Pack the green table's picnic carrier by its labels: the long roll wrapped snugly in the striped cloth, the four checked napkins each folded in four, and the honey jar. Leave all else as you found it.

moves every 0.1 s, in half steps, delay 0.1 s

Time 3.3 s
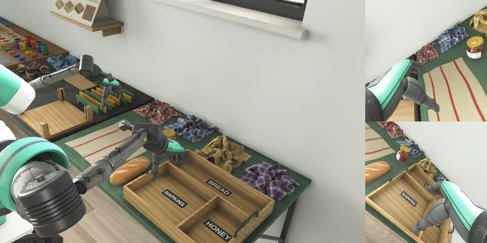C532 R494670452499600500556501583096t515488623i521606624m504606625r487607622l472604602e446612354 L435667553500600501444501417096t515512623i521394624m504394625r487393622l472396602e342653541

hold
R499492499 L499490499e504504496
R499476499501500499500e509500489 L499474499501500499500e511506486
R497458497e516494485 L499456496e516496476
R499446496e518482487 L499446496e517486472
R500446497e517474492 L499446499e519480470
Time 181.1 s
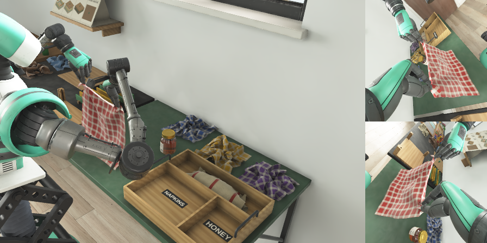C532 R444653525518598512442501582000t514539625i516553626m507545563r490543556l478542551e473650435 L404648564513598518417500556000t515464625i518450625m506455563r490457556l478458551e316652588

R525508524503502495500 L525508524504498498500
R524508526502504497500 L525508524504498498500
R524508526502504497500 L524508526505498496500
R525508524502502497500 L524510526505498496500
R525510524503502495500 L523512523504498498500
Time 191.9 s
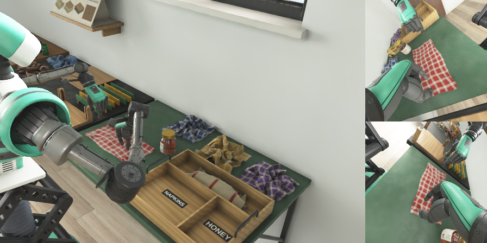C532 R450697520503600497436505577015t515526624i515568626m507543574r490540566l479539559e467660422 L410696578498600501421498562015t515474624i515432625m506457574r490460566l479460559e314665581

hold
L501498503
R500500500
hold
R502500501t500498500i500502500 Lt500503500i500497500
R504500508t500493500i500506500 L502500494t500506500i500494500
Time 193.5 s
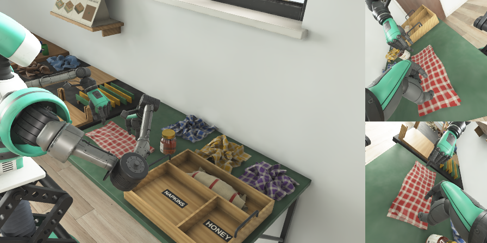C532 R456697538500600500436500577024t515519624i515574626m507543574r490540566l479539559e467665439 L415698567500600500423500564024t515480624i515426625m506457574r490460566l479460559e317668579

R506508548 L513514467
R502510547 L515514467500504500500
R497512547 L518518466500504500500
R493516546 L519518469501504498500
R491518545 L518518471
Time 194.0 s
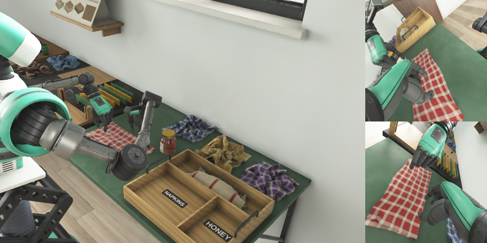C532 R457700551500600500436501577024t515519624i515574626m507543574r490540566l479539559e465666452 L419702558500600500426500567024t515480624i515426625m506457574r490460566l479460559e321672578

R486520541502498501500 L516518472498502499500
R484522540 L515518474498502499500
R482524536501498498500 L516520477500502500500
R481526535 L517520478500502500500
R477528533 L516518480500502500500
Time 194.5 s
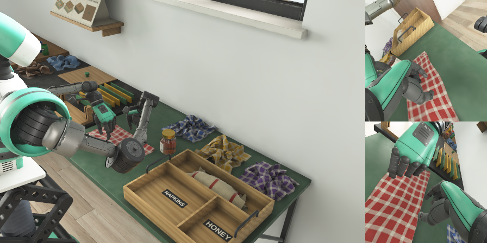C532 R454705561500600500435500576024t515519624i515574626m507543574r490540566l479539559e462667463 L423707552500600500427500569024t515480624i515426625m506457574r490460566l479460559e326675575

R475528529502498501500 L517516482
R476522520 L513514487500502500500
R481516514 L510510490
R491508506 L505504496
R496502502
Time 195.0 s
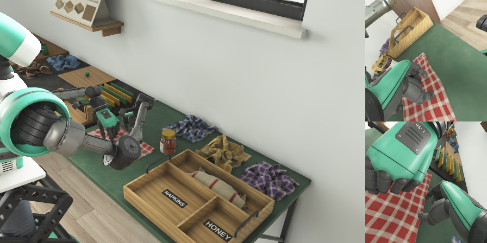C532 R448712568500600500434500575024t515519624i515574626m507543574r490540566l479539559e458669469 L427711548500600500429500570024t515480624i515426625m506457574r490460566l479460559e330677573

L500500500
hold
R500500500
R500504500 L500504500
R500508500498498499500 L500508500
R499514502 L499514497
R498518503501496498500 L499516497
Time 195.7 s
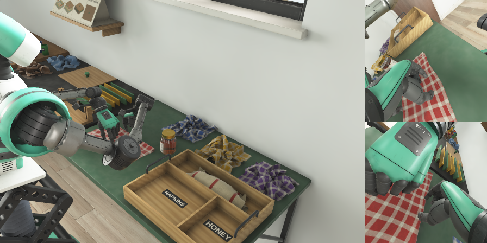C532 R448713568500600500434500575024t515519624i515574626m507543574r490540566l479539559e457669469 L428712548500600500429500570024t515480624i515426625m506457574r490460566l479460559e330677573

R497518501e499500502 L499516497
R497512501500498500500e502498501 L499510497
R500506500 L499506497
hold
hold
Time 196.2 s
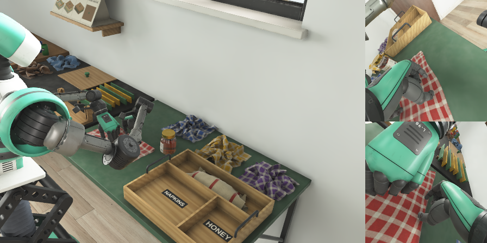C532 R447717568500600500432500574024t515519624i515574626m507543574r490540566l479539559e457669470 L428716547500600500429500570024t515480624i515426625m506457574r490460566l479460559e329678572

L500498500
hold
R500502500 L500502500
R500504500 L500504500
R500506500 L500506500
R500506500 L500506500
R500508500 L500508500
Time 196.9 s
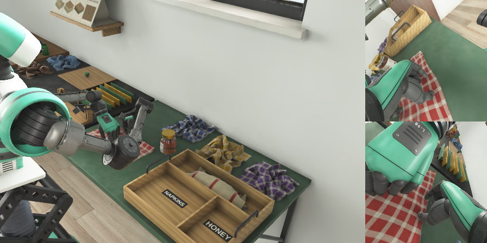C532 R447717569500600500432500574024t515520624i515574626m507543574r490540566l479539559e457669470 L428716547500600500429500570024t515480624i515426625m506457574r490460566l479460559e329678572

L499508502
Ri500501500
hold
Lt501500501
hold
Rt500503500i500497500 Lt501498500i500502500
Rt500505500i500495500 Lt501495500i500504500
R501506498 L499508502500500500500t500495500
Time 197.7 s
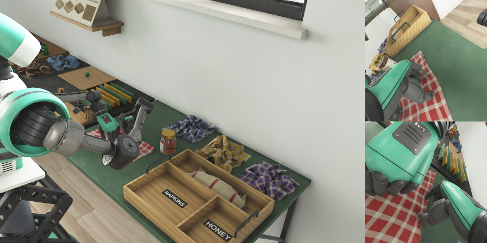C532 R447717569500600500432500574024t515520624i515573626m507543574r490540566l479539559e457669470 L428717547500600500429500570023t515480624i515427625m506457574r490460566l479460559e329678572

Rt500505500i500494500 L499506502i500505500
Rt500505500i500493500 Lt500495500i500505500
Lt500495500i500505500
Rt500504500i501492500 Lt500495500i500505500
R501508498t500504500i501491499 Lt500495500i500505500
